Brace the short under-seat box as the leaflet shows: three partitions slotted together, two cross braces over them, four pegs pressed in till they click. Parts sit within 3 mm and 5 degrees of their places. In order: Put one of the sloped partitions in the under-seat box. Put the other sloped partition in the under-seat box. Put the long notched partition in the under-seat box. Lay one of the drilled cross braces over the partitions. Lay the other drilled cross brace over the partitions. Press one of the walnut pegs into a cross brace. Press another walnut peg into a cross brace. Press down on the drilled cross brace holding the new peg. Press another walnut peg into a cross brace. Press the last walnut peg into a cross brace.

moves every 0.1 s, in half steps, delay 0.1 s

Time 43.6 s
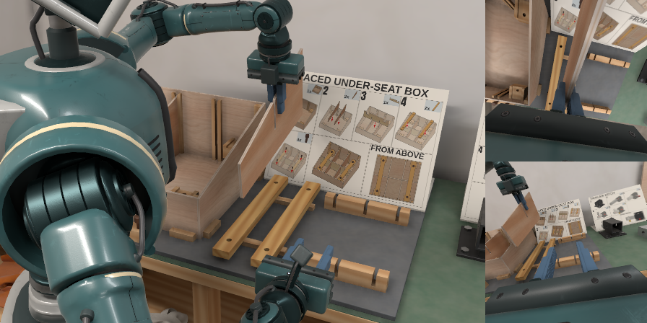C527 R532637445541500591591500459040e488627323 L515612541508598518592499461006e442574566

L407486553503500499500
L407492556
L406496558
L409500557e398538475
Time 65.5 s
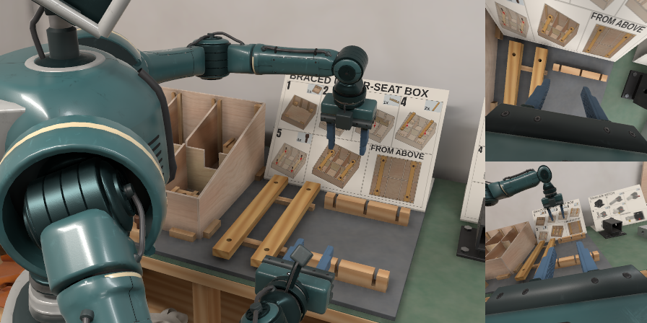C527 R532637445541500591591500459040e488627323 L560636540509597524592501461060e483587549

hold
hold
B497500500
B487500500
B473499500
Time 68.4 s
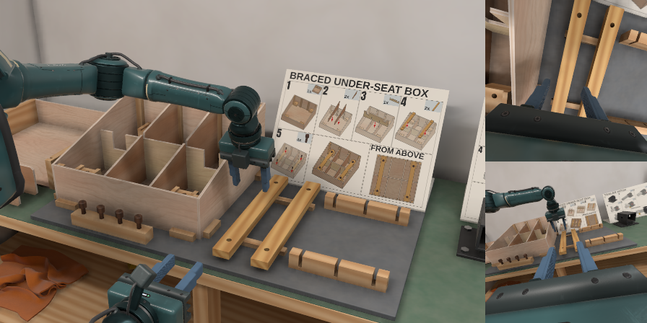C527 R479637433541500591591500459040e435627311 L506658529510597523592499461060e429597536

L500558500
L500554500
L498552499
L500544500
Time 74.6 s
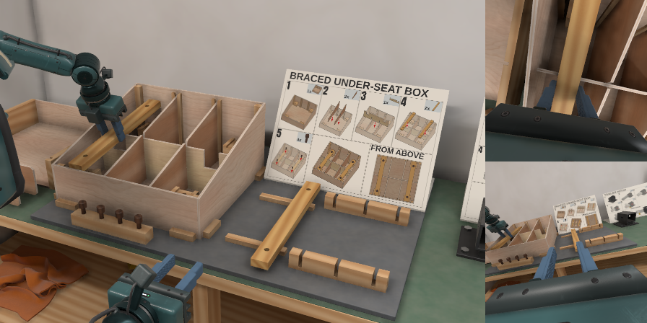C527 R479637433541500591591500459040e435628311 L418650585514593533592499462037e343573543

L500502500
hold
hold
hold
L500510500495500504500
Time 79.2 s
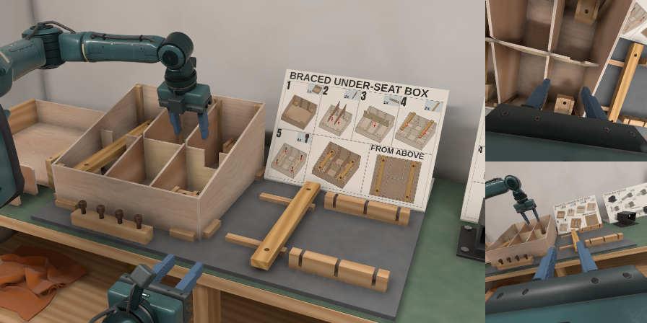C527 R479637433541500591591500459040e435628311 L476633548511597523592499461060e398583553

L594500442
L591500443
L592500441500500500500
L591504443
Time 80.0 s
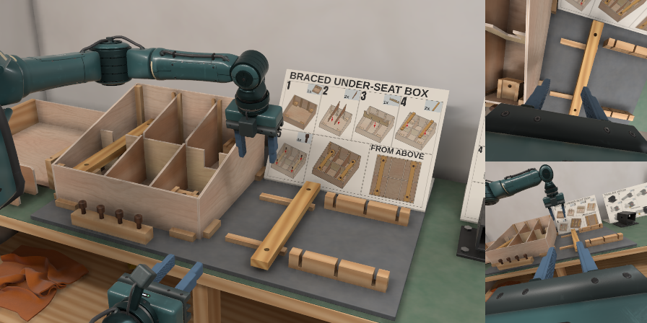C527 R479637433541500591591500459040e435627311 L511637527510597523592500461060e432586536

L545578480
L538584483e533528457
L535584484
L533576487
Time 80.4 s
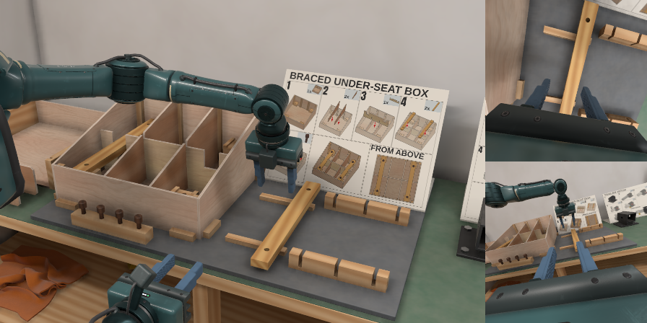C527 R479637433541500591591500459040e435627311 L521653522510597524592500461060e441592526

L527566491
L518544494
L509522496
L503506499500500500500
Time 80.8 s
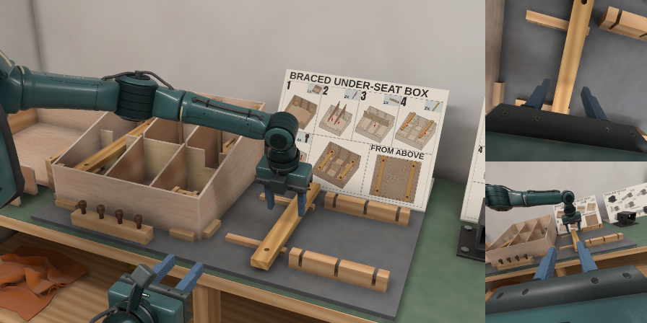C527 R479637433541500591591500459040e435628311 L526665520510597524592500461060e447598516

hold
hold
hold
L500520504
L500540507
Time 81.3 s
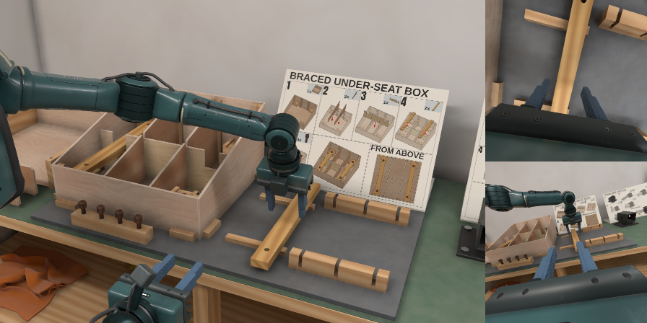C527 R479637433541500591591500459040e435628311 L526665520510597524592500461060e447598516

L501552505
L502548501
L500532500
L500512500
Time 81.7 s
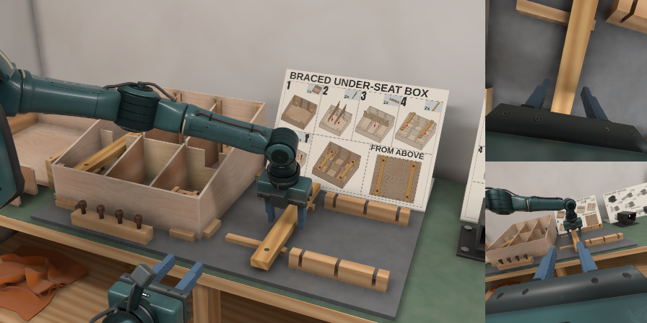C527 R479637433541500591591500459040e435628311 L526675521510597524592500461060e448603511

hold
hold
hold
L500500500500500500460
L500500500500500500460
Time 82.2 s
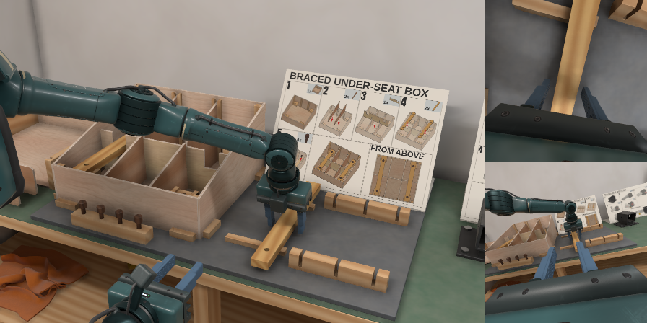C527 R479637433541500591591500459040e435628311 L526676521510597524592500461060e448603511

L500500500500500500460
L500500500500500500460
L500500500500500500460
L500500500500500500490
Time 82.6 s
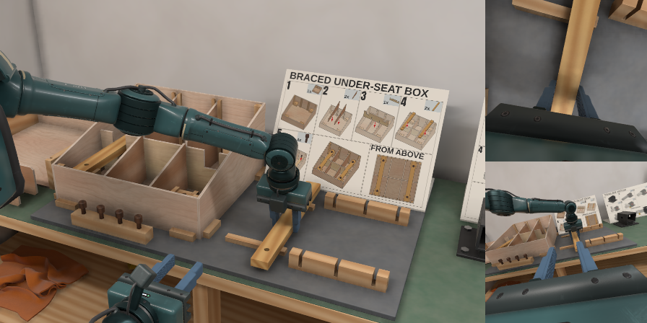C527 R479637433541500591591500459040e435628311 L526676521510597524592500461037e448603511

L500490500500500500490
L500474500500500500490
L498454503501498498500
L492440505503500499500
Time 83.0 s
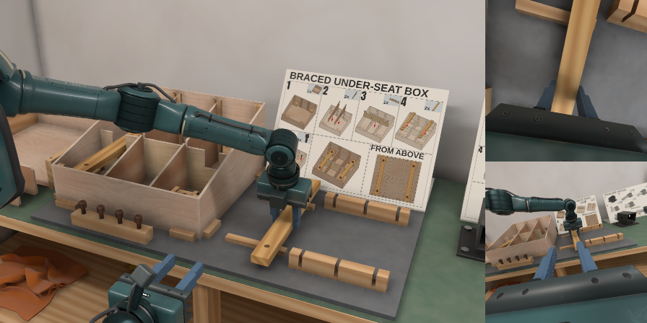C527 R479637433541500591591500459040e435628311 L526671521510597524592500461037e447602514

L481428512505500499500e478462552
L470418519508500498500
L461410526509500496500
L458406526510500495500
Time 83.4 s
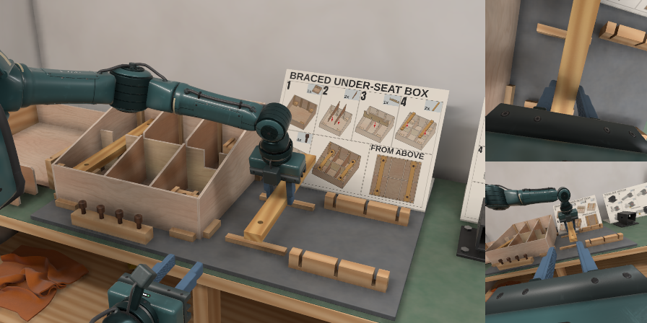C527 R479637433541500591591500459040e435628311 L521657524512595528592500461037e443596523

L455406529512500496500
L452412532511500497500
L443426540508502498500e448462550
L431446552505500499500
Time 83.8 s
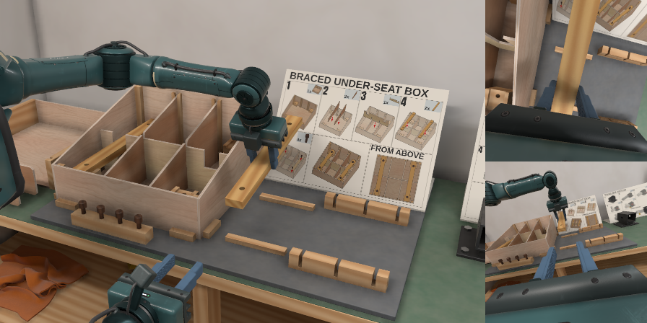C527 R479637433541500591591500459040e435628311 L512638530516592535592500460037e434588534

L421466560504500500500
L419486563
L418496565
L418500565
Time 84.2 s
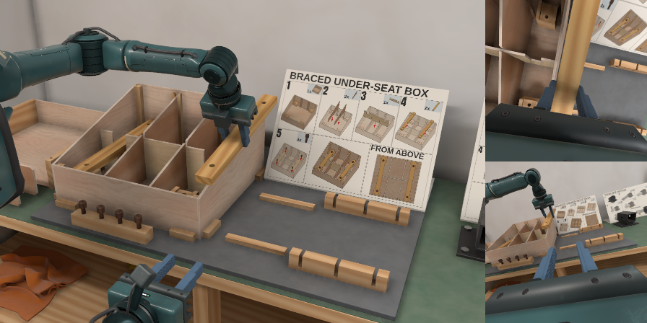C527 R479637433541500591591500459040e435628311 L495632542516591538592500460037e418584546

L423510558
L434532551
L455546536
L479546515
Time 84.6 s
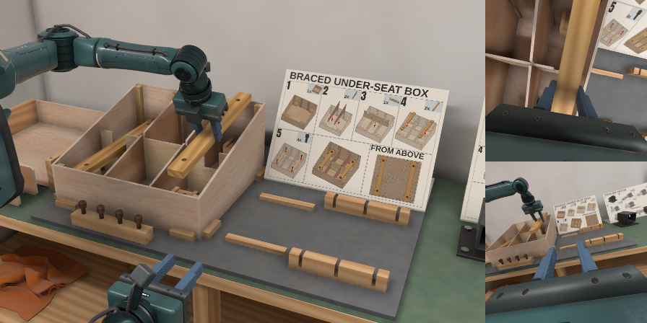C527 R479637433541500591591500459040e435628311 L480638555516591538592501460037e398584553

L495534504
L500520500
L500508500
hold
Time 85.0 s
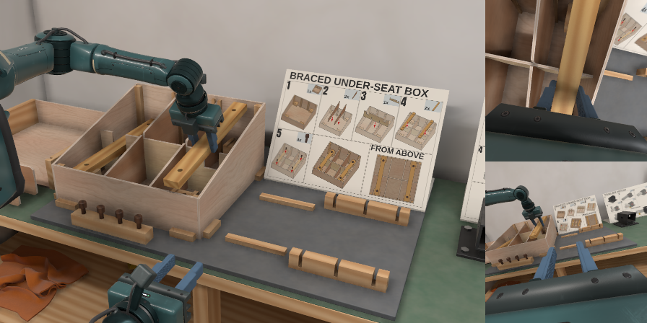C527 R479637433541500591591500459040e435628311 L479643555516591538592501460037e398585553

hold
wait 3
L504502512499500497500
L508506521499498497500
L506512518
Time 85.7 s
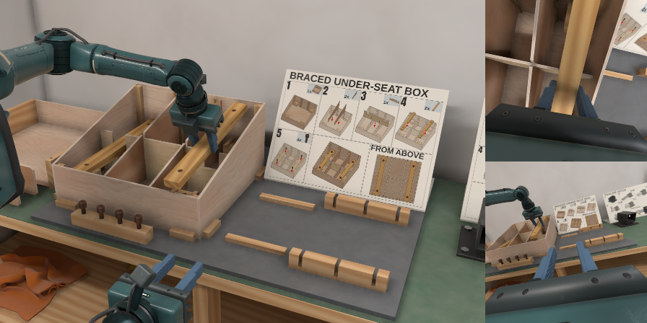C527 R479637433541500591591500459040e435628311 L480643557517591537592500460037e398586553

L501514505
L500516500
L500518500
L500518500497500501500
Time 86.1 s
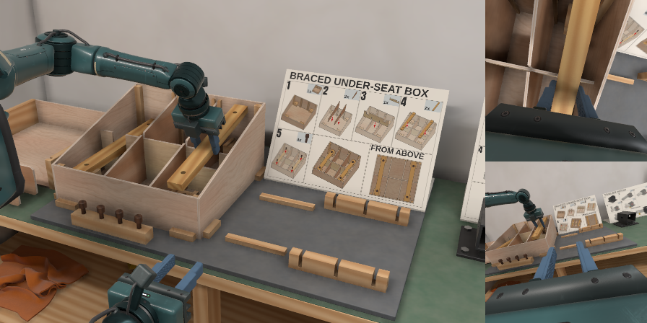C527 R479637433541500591591500459040e435628311 L480646558516591537592500461037e398586552

L500518500492500502500e503498499
L500516500491500504500e503498499
L498514499493500503500e503500499
Le503502499
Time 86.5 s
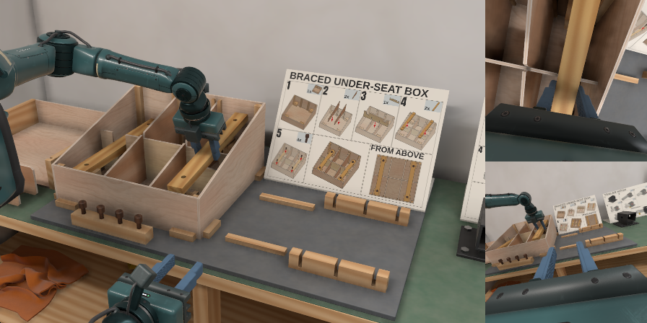C527 R479637433541500591591500459040e434628311 L480650558515593533592499461037e399587552

L501502498497500501500
hold
hold
hold
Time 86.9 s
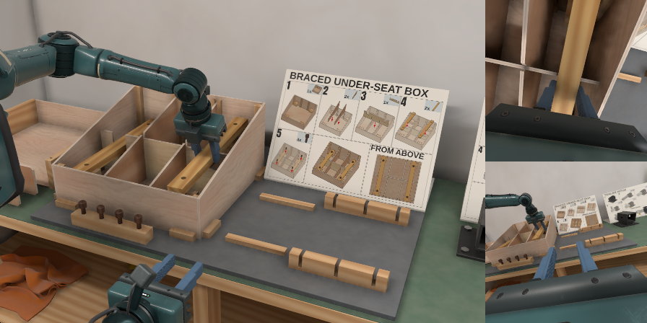C527 R479637433541500591591500459040e434628311 L480651558514594531592499461037e399587552

L500510500494500499500
L501522498487500499500
L503528499485500498500
L504528498488500497500
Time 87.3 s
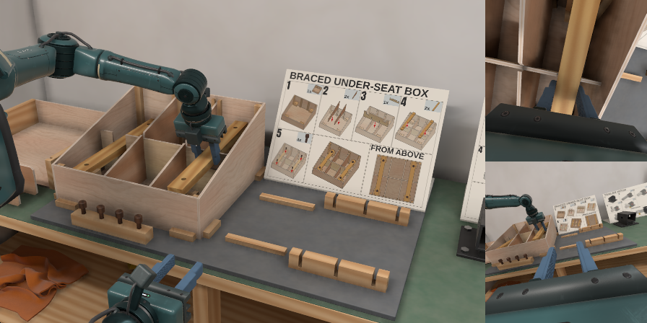C527 R479637433541500591591500459040e434628311 L480654558515596525592496461037e399588552

L503522499492500498500
L501516498
L498506499
L497502501
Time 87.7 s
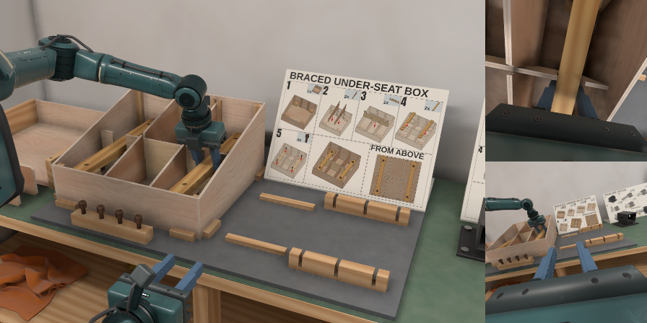C527 R479637433541500591591500459040e434628311 L481658558516596521592493461037e399589552

L493500503501500503500
L493502503500500504500
L496504502500500507500
L499504502504500509500
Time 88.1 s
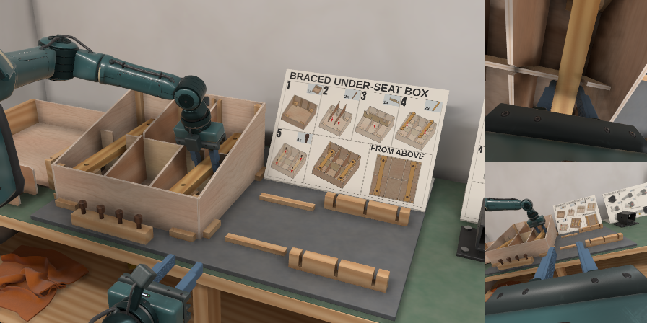C527 R479637433541500591591500459040e434628311 L480659558515597521592494461037e399589552

L501504498
L503504499
hold
hold
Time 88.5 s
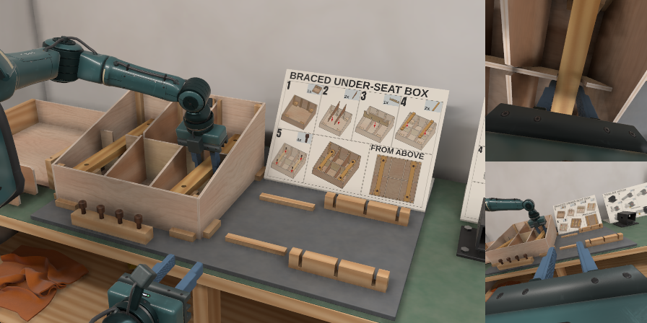C527 R479637433541500591591500459040e434628311 L480659558511597523592499461037e401590551

L501500498
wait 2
L501500498498500499517
hold
L500500500499500502500
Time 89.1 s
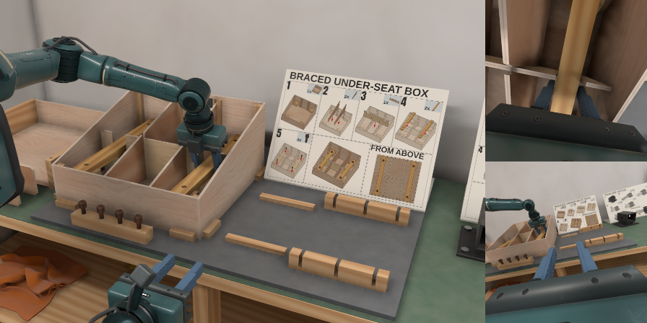C527 R479637433541500591591500459040e434628311 L480660558511597523592498461048e401590551

hold
L500488500
L500468500
L500440500
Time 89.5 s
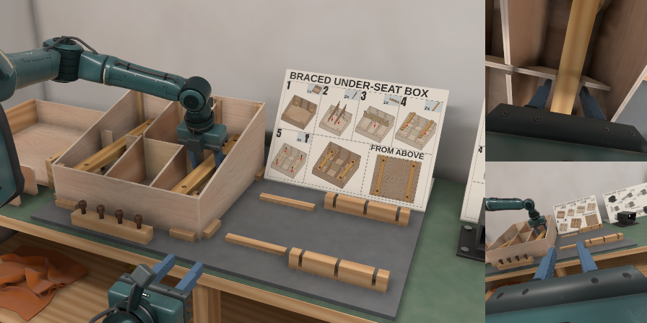C527 R479637433541500591591500459040e434628311 L480657558511597523592499461054e401589551

L498420499
L485412491497502501500
L462422477493506503500
L437446464491508506500
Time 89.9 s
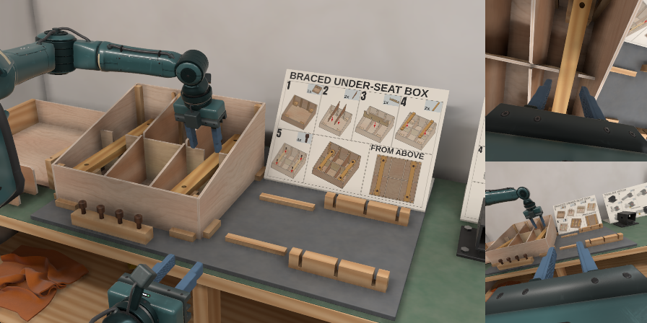C527 R479637433541500591591500459040e434628311 L477640556511597520591499459054e396584553

L419480453488510509500
L408506447487510511500
L403514444487512511500
L404516442485512510500
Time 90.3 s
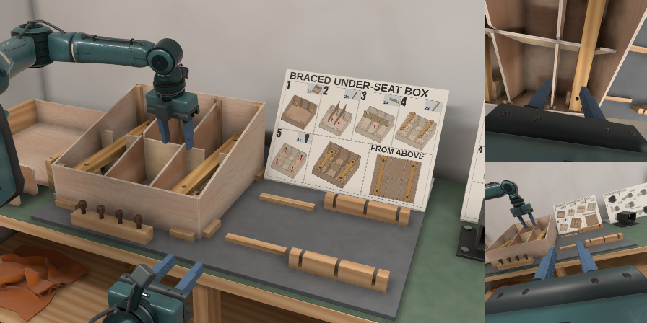C527 R479637433541500591591500459040e434628311 L459638545506599512588500452054e382582554

L404516442485512510500
L404516442485512510500
L404516442484512511500e432486489
L406520443484512511500e433490487
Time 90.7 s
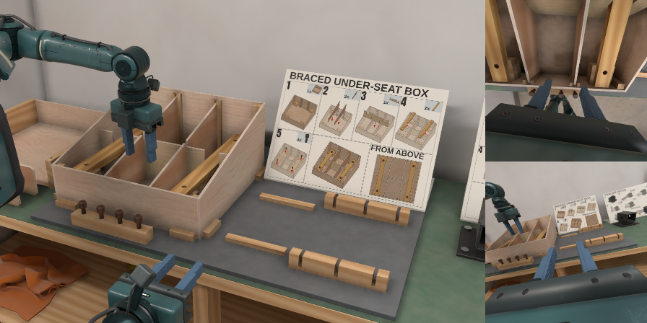C527 R479637433541500591591500459040e435628311 L439641533500600501583501444054e367578553

L409526445485512510500e437490485
L423542453489510507500e450488486
L444564466490506505500e475492492
L468572480
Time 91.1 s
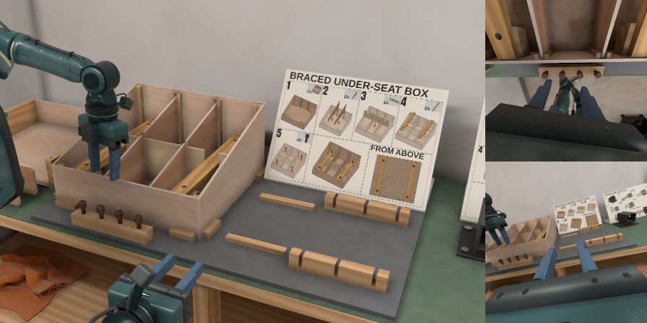C527 R479637433541500591591500459040e435627311 L424648524495600494579500439054e358576550

L485564493496502502500
L497544498
L498520499500500500500
L500504500
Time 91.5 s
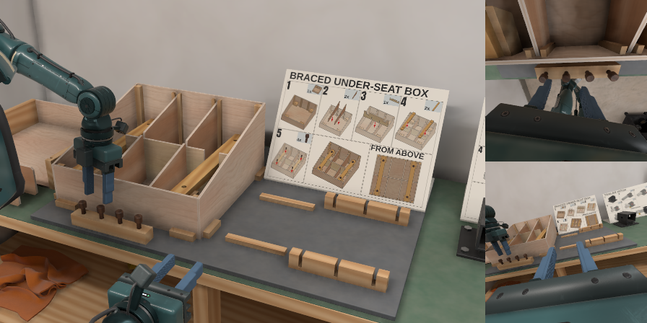C527 R479637433541500591591500459040e435628311 L421660522494599492578500438054e359577551

hold
hold
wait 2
L502514504500500500478
L502528508500498500500
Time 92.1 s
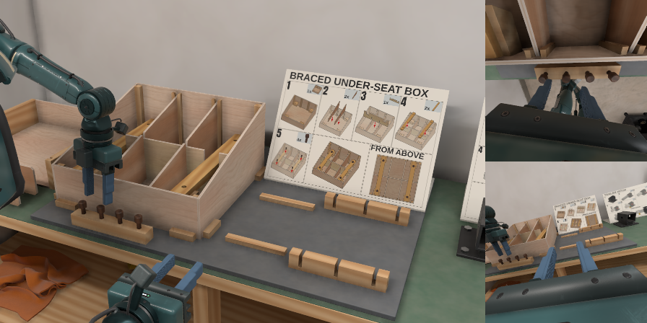C527 R479637433541500591591500459040e435628311 L421661523494599492579500438053e360577551

L501536505
L502534501
L500522500
hold
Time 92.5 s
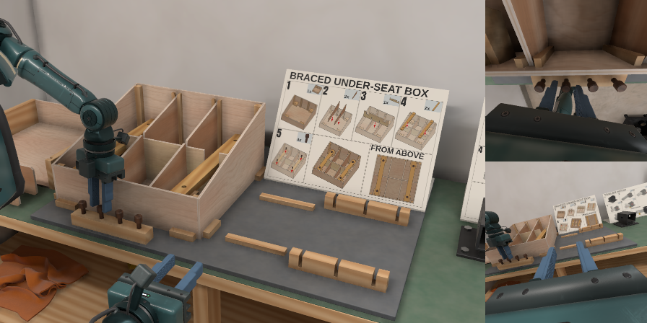C527 R479637433541500591591500459040e435628311 L421667524494599492579500439032e362578552

hold
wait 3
L500500500500500500468
hold
hold
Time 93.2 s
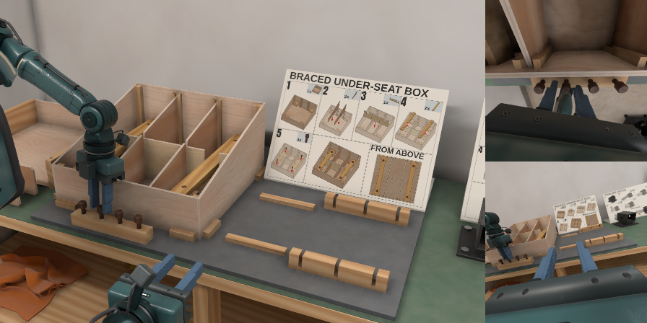C527 R479637433541500591591500459040e435628311 L421667524494599492579500439024e363578552

hold
hold
hold
L500496500
L500482500
